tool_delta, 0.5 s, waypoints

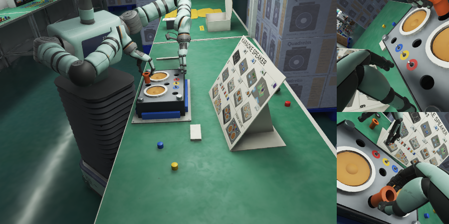R -142 473 1062, 1 100 -2, 95 -1 -32, 28, tips 13 17 104, 18 57 105, 3 58 105. L 24 488 1127, 0 100 -2, 3 2 100, 80, tips 13 8 104, 17 -84 106, 4 -87 106. Base. Camera 612, -5 54 84, 100 9 0

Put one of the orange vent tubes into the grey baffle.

R499504507512498499485t501514497i499492498m500495499 L500500500500500500501t500500500i500498499m500500500 B500500500
